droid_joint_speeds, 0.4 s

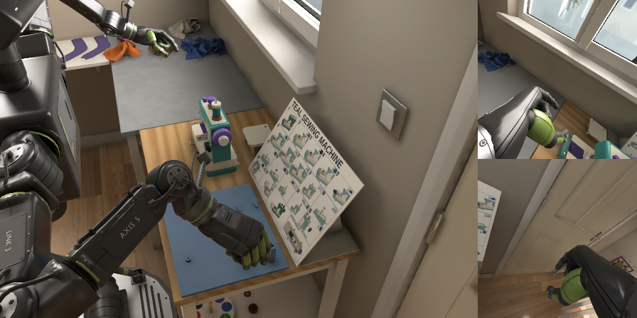R joints 107 92 -97 130 51 -84 73, 410 -434 291, 14 -10 -98, 81 -56 17, 23, tips 15 20 124, 15 73 125, 7 44 74, -10 40 66, -22 39 59. L joints 3 130 -50 110 -107 -24 -66, 421 493 299, 54 -64 -55, -70 -70 12, 29, tips 15 -16 124, 15 -77 125, 6 -43 74, -10 -40 66, -21 -39 60. Torso joints 424. Base. Camera 259 -878 930, 22 73 -64, 95 -30 -1

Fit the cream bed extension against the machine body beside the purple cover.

[0.00, 0.00, 0.00, 0.00, 0.00, 0.00, 0.00, 0.76, 0.000, 0.000, 0.000, 0.000, 0.000, 0.000, 0.000, 0.000, 0.000, 0.000, 0.000, 0.000, 0.000, 0.000, 0.000, 0.10, -0.20, 0.12, 0.02, 0.88, 0.40, 1.23, 0.70, 0.000, 0.000, 0.000, 0.000, 0.000, 0.000, 0.000, 0.000, 0.000, 0.000, 0.000, 0.000, 0.000, 0.000, 0.000, -0.001, 0.000, 0.000, 0.000]
